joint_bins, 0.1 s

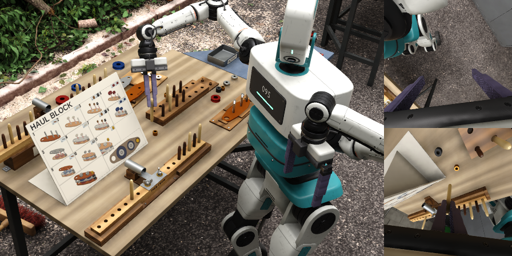R joints 28 97 -35 104 -53 71 103, 376 -384 169, 11 53 -84, -98 20 0, 10. L joints 30 111 13 139 -44 102 -129, 204 313 322, 0 0 -100, 0 100 0, 128. Torso joints 374. Base. Camera 943 1140 1319, -34 -71 -61, -91 40 5

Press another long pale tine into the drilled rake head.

142 106 130 133 106 137 156 0 128 128 128 128 128 128 128 255 128 128 128 128
